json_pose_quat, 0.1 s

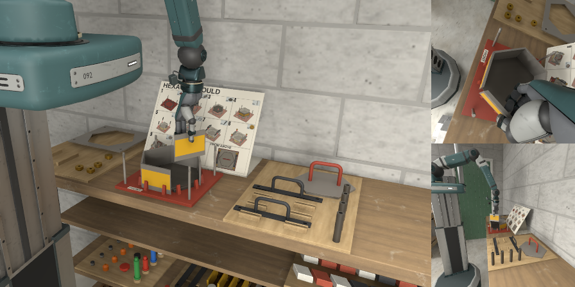R 152 459 189, 50 -34 -80, -66 45 -60, 0, tips 19 59 115, 23 71 98, 5 74 105. Base. Camera 476 -495 553, -25 90 -35, 96 27 3
{"arm": {"position": [0.152, 0.459, 0.189], "rotation": [0.149, -0.441, 0.840, -0.279], "gripper": 0.000, "thumb": [0.019, 0.059, 0.115], "index": [0.023, 0.071, 0.098], "middle": [0.005, 0.074, 0.105]}, "base": [0.000, 0.000, 0.000]}

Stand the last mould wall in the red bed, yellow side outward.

{"arm": {"position": [0.148, 0.459, 0.173], "rotation": [0.149, -0.452, 0.834, -0.279], "thumb": [0.022, 0.072, 0.105], "index": [0.023, 0.069, 0.099], "middle": [0.005, 0.071, 0.105]}}
